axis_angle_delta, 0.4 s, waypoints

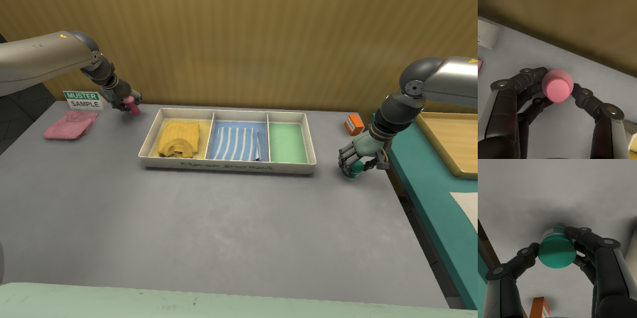R 523 -348 38, -1 0 -100, 2 100 0, 47, tips 0 -33 145, 23 18 147, 0 31 147, -23 24 147. L 777 478 63, 44 13 -89, 28 -96 0, 35, tips 0 26 145, 23 -22 147, 0 -26 146, -23 -9 146. Base. Head 3 52. Camera 131 4 560, 61 3 -79, 5 -100 0

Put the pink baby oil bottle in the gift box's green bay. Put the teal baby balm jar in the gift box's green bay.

right position: 0.0 0.0 0.6; gripper: 3.2; thumb: 0.0 1.0 -0.2; index: 0.0 -0.5 -0.1; middle: 0.0 -0.6 -0.1; ring: 0.0 -0.5 -0.1
left position: -0.3 -0.1 3.5; rotation: -0.14 0.99 0.06 0.1; gripper: 2.0; thumb: 0.0 -0.9 -0.2; index: 0.0 0.7 -0.2; middle: 0.0 0.5 -0.1; ring: 0.0 0.1 -0.1
base: 0.0 0.0 0.0
